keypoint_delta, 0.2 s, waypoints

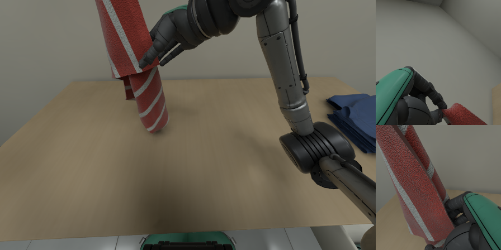R -95 109 295, -76 64 -12, -16 0 99, 35, tips 15 23 124, 21 72 125, 4 73 125, -12 70 122, -27 73 110. L -127 -146 332, 60 70 39, -71 69 -15, 0, tips 8 -43 122, 19 -50 124, 7 -45 63, -10 -43 56, -22 -42 51. Base. Head 0 35. Camera 1196, 0 75 66, 100 0 0

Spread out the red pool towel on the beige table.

R500500502502501505502501488t500504500i500495500m500495500r500495500l500496500 L500500500t509483493i501515492m500500500r500500500l500500500 B500500500
